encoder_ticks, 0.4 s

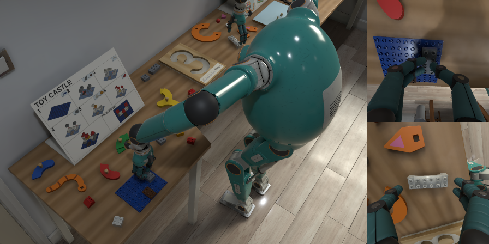R joints 75 89 -76 117 85 -67 -110, 401 -350 50, -1 0 -100, -92 39 1, 105, tips 0 -61 146, 12 61 147, -12 61 147. L joints 69 122 -100 110 -72 42 -98, 240 588 49, 0 -1 -100, -2 -100 1, 8, tips 0 12 145, 12 -12 147, -12 -14 146. Torso joints 442. Base. Camera -289 1073 1195, 38 -52 -77, -80 -59 1
2901,3064,1181,3381,3016,1281,801,105,0,-61,146,12,61,147,-12,61,147,2835,3441,907,3294,1225,2521,930,8,0,12,145,12,-12,147,-12,-14,146,442,0,0,2048

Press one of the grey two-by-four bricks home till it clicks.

2902,3062,1181,3381,3016,1279,803,105,0,-61,146,12,61,146,-12,61,147,2828,3424,898,3284,1225,2505,930,0,0,6,143,12,-6,145,-12,-10,145,442,0,0,2048
